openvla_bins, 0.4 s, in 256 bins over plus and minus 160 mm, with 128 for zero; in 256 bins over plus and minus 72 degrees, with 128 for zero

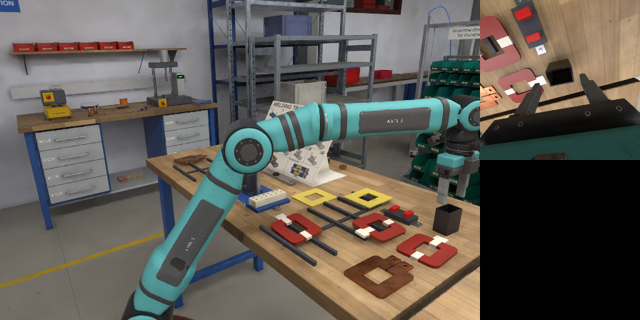R 569 96 900, 4 95 31, 88 -18 44, 75. Base. Camera 495, -3 -95 -31

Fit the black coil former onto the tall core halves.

129 152 136 128 128 128 173 128 128 128
